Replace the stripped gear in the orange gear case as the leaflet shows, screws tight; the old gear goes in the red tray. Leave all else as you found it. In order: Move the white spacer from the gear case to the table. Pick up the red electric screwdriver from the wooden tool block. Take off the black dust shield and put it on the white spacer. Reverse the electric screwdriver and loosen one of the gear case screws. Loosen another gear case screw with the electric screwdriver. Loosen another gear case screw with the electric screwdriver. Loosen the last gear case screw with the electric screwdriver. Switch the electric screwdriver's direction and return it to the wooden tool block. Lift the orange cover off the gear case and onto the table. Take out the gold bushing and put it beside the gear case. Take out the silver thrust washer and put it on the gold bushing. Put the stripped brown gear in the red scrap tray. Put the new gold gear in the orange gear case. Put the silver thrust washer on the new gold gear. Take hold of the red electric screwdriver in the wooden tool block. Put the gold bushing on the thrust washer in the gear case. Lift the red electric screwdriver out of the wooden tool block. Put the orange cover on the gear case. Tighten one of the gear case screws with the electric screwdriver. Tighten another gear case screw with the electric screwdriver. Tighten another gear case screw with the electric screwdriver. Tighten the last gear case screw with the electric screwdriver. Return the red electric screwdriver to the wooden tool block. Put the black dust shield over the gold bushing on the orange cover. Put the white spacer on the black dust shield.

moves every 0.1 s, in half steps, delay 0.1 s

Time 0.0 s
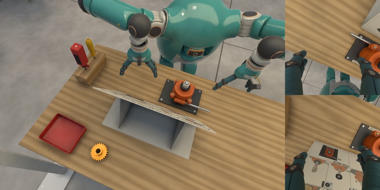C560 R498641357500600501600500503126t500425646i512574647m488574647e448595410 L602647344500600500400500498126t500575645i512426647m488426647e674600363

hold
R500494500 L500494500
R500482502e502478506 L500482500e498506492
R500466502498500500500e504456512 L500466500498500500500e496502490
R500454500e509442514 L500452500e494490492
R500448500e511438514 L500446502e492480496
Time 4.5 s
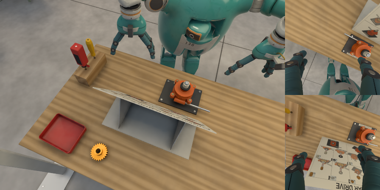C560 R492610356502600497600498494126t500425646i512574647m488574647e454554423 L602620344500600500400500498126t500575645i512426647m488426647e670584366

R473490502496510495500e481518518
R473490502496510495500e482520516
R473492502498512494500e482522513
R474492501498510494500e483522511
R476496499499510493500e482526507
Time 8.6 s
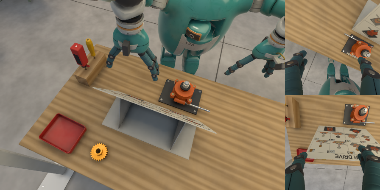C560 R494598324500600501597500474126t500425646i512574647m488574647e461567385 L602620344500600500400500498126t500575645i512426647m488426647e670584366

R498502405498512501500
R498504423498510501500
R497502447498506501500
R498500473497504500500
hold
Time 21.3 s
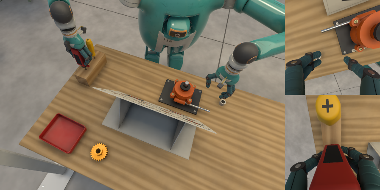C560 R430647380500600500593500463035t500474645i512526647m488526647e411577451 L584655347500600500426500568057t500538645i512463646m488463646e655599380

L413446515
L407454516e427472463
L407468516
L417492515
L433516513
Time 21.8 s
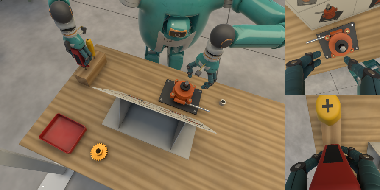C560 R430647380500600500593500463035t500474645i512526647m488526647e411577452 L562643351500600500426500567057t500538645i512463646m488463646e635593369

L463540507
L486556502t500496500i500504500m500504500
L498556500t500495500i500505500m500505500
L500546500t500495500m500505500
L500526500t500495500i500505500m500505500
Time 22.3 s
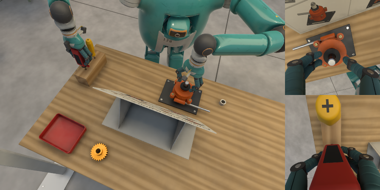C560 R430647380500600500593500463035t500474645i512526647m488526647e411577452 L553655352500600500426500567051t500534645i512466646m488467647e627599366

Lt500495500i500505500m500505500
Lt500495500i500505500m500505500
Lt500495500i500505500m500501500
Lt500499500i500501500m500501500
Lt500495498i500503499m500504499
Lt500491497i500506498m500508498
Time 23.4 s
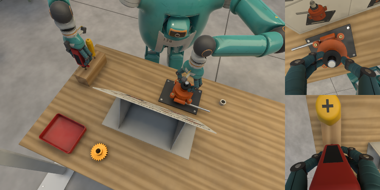C560 R430647380500600500593500463035t500474645i512526647m488526647e411577452 L553654352500600500426500568040t500529645i512472646m488471646e627600366

L502454500
L512454498
L524460497
L553482491
L577508486
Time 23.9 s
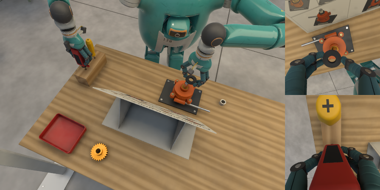C560 R430647380500600500593500463035t500474645i512526647m488526647e411577452 L557643352500600500426500568040t500529645i512472646m488471646e629593367

L587528485
L587538485
L585544485
L583546485
L581548486e557510539
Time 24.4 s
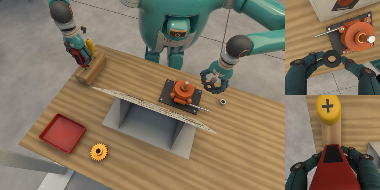C560 R430647380500600500593500463035t500474645i512526647m488526647e411577452 L580652347499600500426499567040t500529645i512472646m488471646e648597376

Rt500531487i500473490m500474490 L581548486
L581548486
L577548486
L557550491
L537552493
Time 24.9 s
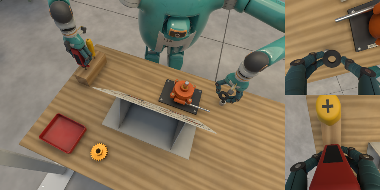C560 R430647380500600500593500463035t500474645i512526647m488526646e411577452 L602665344499600500426499567040t500529645i512472646m488471646e662601386

L520548495500500498500
L506540499t500492498i500506499m500507499
L500526500t500497500i500502500m500502500
L500510500t500501500i500499500m500499500
Lt500502500i500498500m500498500
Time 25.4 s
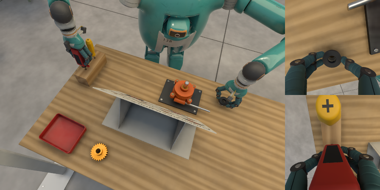C560 R430647380500600500593500463035t500474645i512526647m488526646e411577452 L605675343500600500426500568041t500529645i512472646m488471647e664606389

Lt500503500i500497500m500497500
Lt500504500i500496500m500496500
Lt500507500i500494500m500494500
hold
Li500496500m500497500
R500490500 L498490500t500506500i500493500m500494500
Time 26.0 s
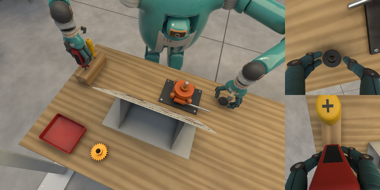C560 R430647380500600500593500463035t500474645i512526647m488526646e411577452 L605676343500600500426500568056t500537645i512465646m488464647e664606389

R500468500 L498468500t500507500i500493500m500493500
R500448500 L497448504497502506500
R500442502 L493442511490510519500m500497500
R500442502 L488444518486518532500
R500442500 L483446522481526543500
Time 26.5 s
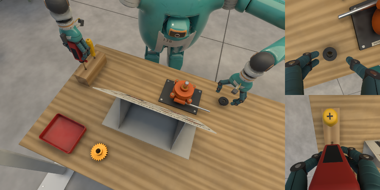C560 R430637380500600500593500463035t500474645i512526647m488526646e411577453 L604664344490599495430496571069t500544645i512458646m488457647e668602392

R508448499500498500500 L477448525478530549500
R522452497500492500500 L475450527476530551500
R543462492500482500500 L475450527477530553500
R573478487500468500500 L475450527477532553500
R593492484500460500500 L475450525477532553500
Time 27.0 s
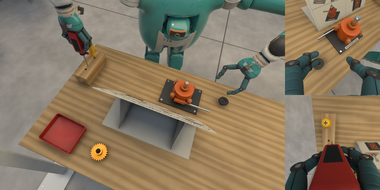C560 R437625379500600499596500472035t500474645i512526647m488526646e411576450 L596649351444582485457487589070t500544645i512458646m488457647e680597412

R601494483500458500500 L475450523477530553500
R601494485500458500500 L474450521476530551500e512516535
R601494485500458500500 L474454521476530549500
R603494485500458498500 L478460517479526545500e505556511
R601496485500458498500 L484472514486520534500e503568508
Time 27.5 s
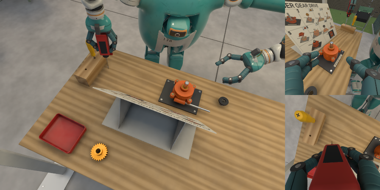C560 R465623374500600499599500512035t500474645i512526647m488526646e411574430 L589635358411544491487495599070t500544645i512458646m488457647e684600424

R601494483500458498500 L491480509491512523500e498556502
R601494485500456498500e542480402 L497490504e498528502
R599496485500458498500e551478407
R599492483498458498500e559482408
R601494483500458500500e567486407
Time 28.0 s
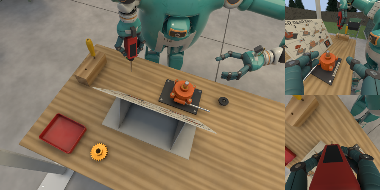C560 R492622370501600499586499550035t500474645i512526647m488526646e421570403 L587631359405531495495500600070t500544645i512458646m488457647e684610425

R601494485500458498500e576488414
R601494485500458498500e579490421
R599494485500458498500e584492429
R599494485500458498500e587496437
R599494483500458498500e593500442
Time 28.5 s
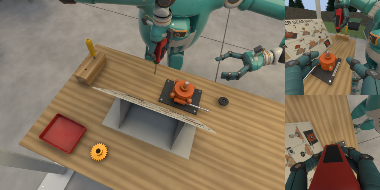C560 R517621366502600500563499578035t500474645i512526647m488526646e443567380 L587631359405531495495500600070t500544645i512458646m488457647e684610425

R601492483498458498500e592502450 L500498500
R601494485498458498500e595502458
R599494485500458498500e595500468
R599498483500458500500e597508472
R599498483498458498500e596506480 L500498500498500500500
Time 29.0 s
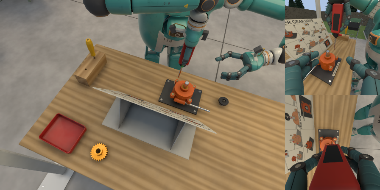C560 R545621362502600501527498596035t500474645i512526647m488526646e469567366 L587632359405531495495499600070t500544645i512458646m488457647e684610425

R591514486500460498500e587514485
R571524489500468498500
R540530495498482498500
R514532498
R502516500
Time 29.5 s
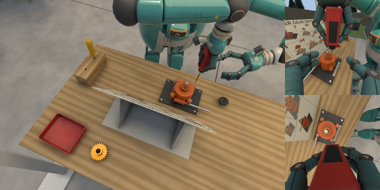C560 R566626358502600502495498600035t500474645i512526647m488526646e490572362 L587631359405531495495500600070t500544645i512458646m488457647e684610425

hold
hold
hold
hold
L478508499e494520487
L455518498500502500500e487542473
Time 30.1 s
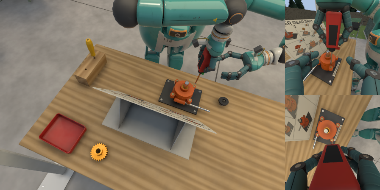C560 R566628358503600501495499600035t500474645i512526647m488526646e490573362 L587631359405531495495500600070t500544645i512458646m488457647e684610425

L441522497e479556464
L437520496e477548463
L439516498e477530461
L451502494e481512464
R500498500 L470502488e484508472
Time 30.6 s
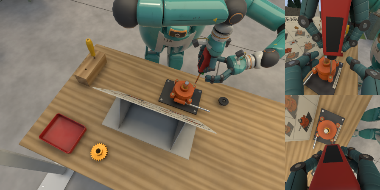C560 R566627358503600501495499600035t500474645i512526647m488526646e490573362 L570636358405530496496500600070t500544645i512458646m488457647e679622415

L489500477e487506477
L499498474e490504483
L503500479e493504489
L514500502t500497500e505498511
L528498527
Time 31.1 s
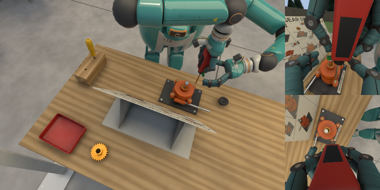C560 R566627358503600501495499600035t500474645i512526647m488526646e490573362 L568636353405530496496500600071t500546645i512458646m488457647e676624410

L556490525
L576484513
L571484505e519488542
L551486502e509502527
L526492501e504506514
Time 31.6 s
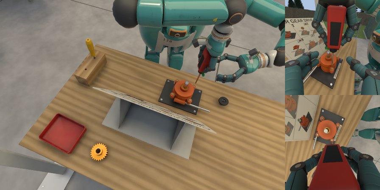C560 R566628358503600501495499600035t500474645i512526647m488526646e490573362 L584633358405531495495500600070t500544645i512458646m488457647e682620421

Le498502502
hold
L500500500
R500502500
R500508500
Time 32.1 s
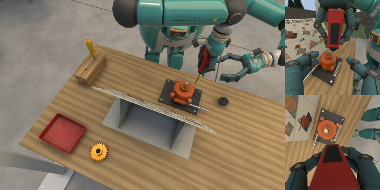C560 R566628358503600501495499600035t500474645i512526647m488526646e490573362 L586633358405530496496500600070t500544645i512458646m488457647e682620423

R500520502t500530488m500474490
R500528502
R500528500
R500526500
R500522500
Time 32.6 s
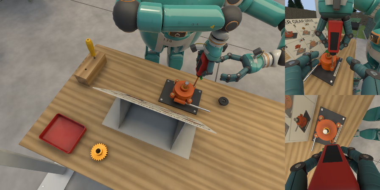C560 R566634358503600501495499600035t500473645i512526646m488526646e490576361 L586632358405530496496500600070t500544645i512458646m488457647e682620423

R500526500
Rt500532486i500475492m500476492
hold
R498524500
hold
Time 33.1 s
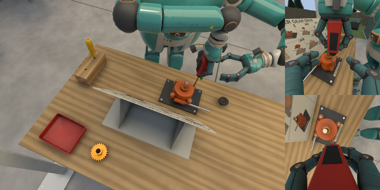C560 R567634358504600501495499600035t500474645i512526646m488526646e490577361 L586633358405530496496500600070t500544645i512458646m488457647e682621423

hold
R498522500
R498510498
R496502499
R498508500
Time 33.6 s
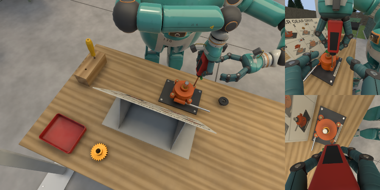C560 R567634358503600501495499600035t500474645i512526646m488526646e490577361 L586633358405530496496500600070t500544645i512458646m488457647e682621423

R498514500
R498518500
R498522500
R500526500
hold
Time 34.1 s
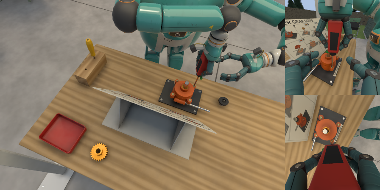C560 R566634359504600501495499600035t500474645i512526646m488526646e490577361 L586632358405530496496500600070t500544645i512458646m488457647e682620423

R498528498
hold
hold
R498528500
hold
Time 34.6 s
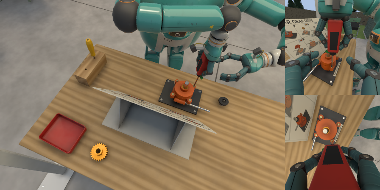C560 R567634359504600501495499600035t500474645i512526646m488526646e490577361 L586632358405530496496500600070t500544645i512458646m488457647e682620423

R498528500
hold
R498526498
hold
hold
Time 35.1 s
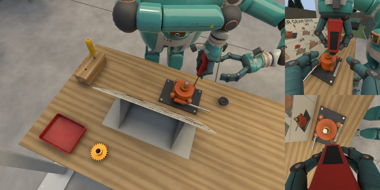C560 R567633358504600501495499600035t500474645i512526646m488526646e490577361 L586632358405530496496500600070t500544645i512458646m488457647e682620423

hold
hold
hold
hold
hold
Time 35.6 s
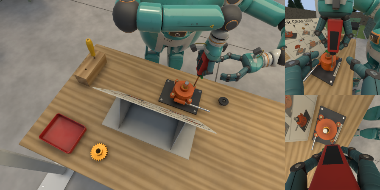C560 R567633359504600501495499600035t500474645i512526646m488526646e490577361 L586632358405530496496500600070t500544645i512458646m488457647e682620423

R496490499
R490456501
R473450509
R446470521
R429496529502500502500e432494507
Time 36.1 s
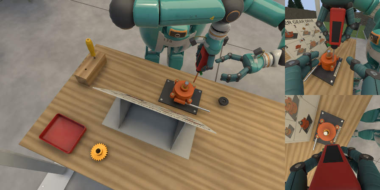C560 R562626360503600501495499600035t500474645i512527647m488526646e487574361 L587632358405530496496500600070t500544645i512458646m488457647e682620423

R427506527e429498509
R440508522e443500509
R460504515
R479502509
hold
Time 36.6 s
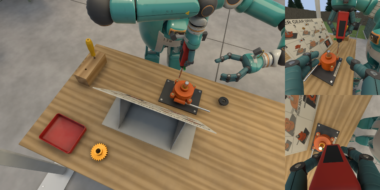C560 R547627366502600502495498600035t500474645i512527647m488526646e471573364 L586632358405530496496500600070t500544645i512458646m488457647e682620423

hold
hold
hold
R500500500
R500500500500498500500
hold
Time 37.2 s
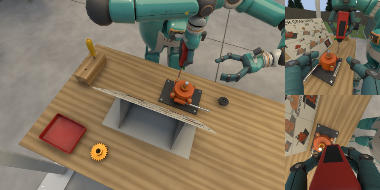C560 R546627366502600502495498600035t500474645i512527647m488526646e470573364 L586632358405530496496500600070t500544645i512458646m488457647e682620423

hold
R500502500
R500512500
R502522502
R502530502
R500532500
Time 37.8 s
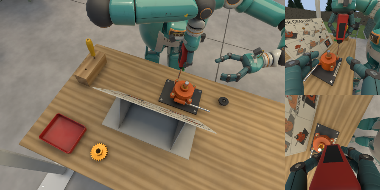C560 R547630366502600502494498600035t500474645i512527647m488526646e471575363 L586632358405530496496500600070t500544645i512458646m488457647e682620423

R500530500
R500526500
R500528500
hold
hold
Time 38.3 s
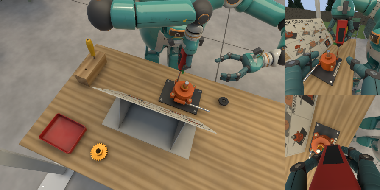C560 R547634366503600501494499600035t500474645i512526646m488526646e471577362 L586632358405530496496500600070t500544645i512458646m488457647e682620423

hold
hold
hold
R496516499
R496502499
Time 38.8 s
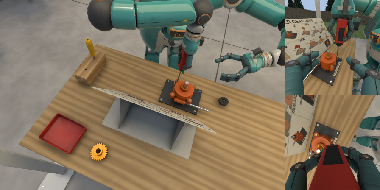C560 R547634366503600501494499600035t500474645i512526646m488526646e471577362 L586633358405530496496500600070t500544645i512458646m488457647e682621423

R496500499
R498506500
R498514500
R500518500
R500520500
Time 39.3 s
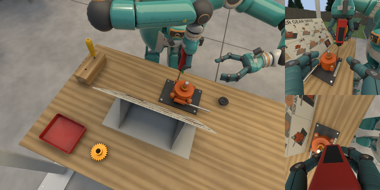C560 R547634366503600502494498600035t500474645i512527646m488526646e470577362 L586632358405530496496500600070t500544645i512458646m488457647e682620423

R498524500
hold
R498526498
hold
R498526500
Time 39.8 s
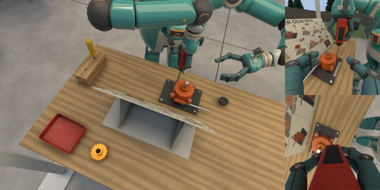C560 R547634366503600501494499600035t500474645i512526646m488526646e470578362 L586632358405530496496500600070t500544645i512458646m488457647e682620423

hold
R498524500
hold
hold
hold
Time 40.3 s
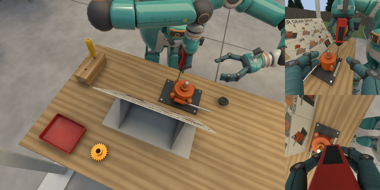C560 R547633366503600501494499600035t500474645i512526646m488526646e470577362 L586632358405530496496500600070t500544645i512458646m488457647e682620423

hold
hold
hold
R496526501
hold
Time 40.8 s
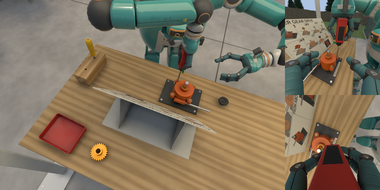C560 R547633366503600501494499600035t500474645i512526646m488526646e471577362 L586632358405530496496500600070t500544645i512458646m488457647e682620423

hold
R498528498502500502500
R498526498
hold
hold
